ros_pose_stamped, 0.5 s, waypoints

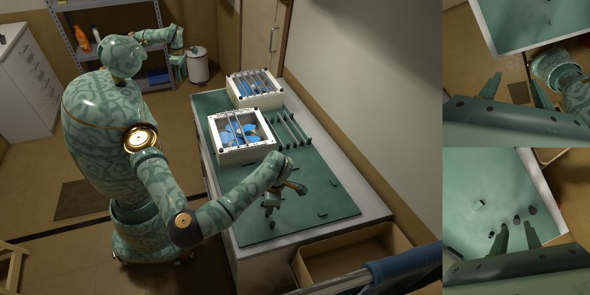R 402 -529 903, 0 -1 -100, -59 -80 1, 32. L 429 249 994, 0 0 -100, -69 -72 0, 60. Base. Camera 75 -841 1659, 31 61 -73, 87 -49 -4
right_pose: {position: {x: 0.4021, y: -0.5288, z: 0.9027}, orientation: {x: 0.950, y: -0.313, z: -0.001, w: 0.004}}
right_gripper: {position: 0.0325}
left_pose: {position: {x: 0.4292, y: 0.2493, z: 0.9940}, orientation: {x: 0.928, y: -0.374, z: 0.001, w: 0.000}}
left_gripper: {position: 0.0604}
base: {forward: 0.0000, left: 0.0000, turn_left: 0.000}

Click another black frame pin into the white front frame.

right_pose: {position: {x: 0.4003, y: -0.5294, z: 0.8674}, orientation: {x: 0.947, y: -0.321, z: -0.001, w: 0.001}}
left_pose: {position: {x: 0.4291, y: 0.2493, z: 0.9940}, orientation: {x: 0.928, y: -0.374, z: 0.001, w: 0.000}}
